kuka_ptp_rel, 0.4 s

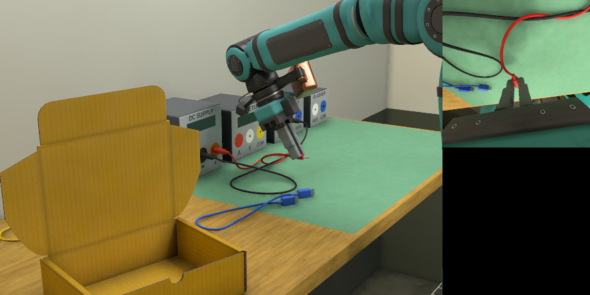R joints 9 3 105 -13 97 153, 561 -123 909, -44 -17 -88, 34 -94 1, 11. Base. Camera -362 971 1340, 70 -66 -28, -69 -72 -2

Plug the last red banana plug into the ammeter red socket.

PTP_REL {A1 -2.87, A2 -2.37, A3 2.29, A4 -8.56, A5 -7.81, A6 -20.04}
GRIP(0.0)
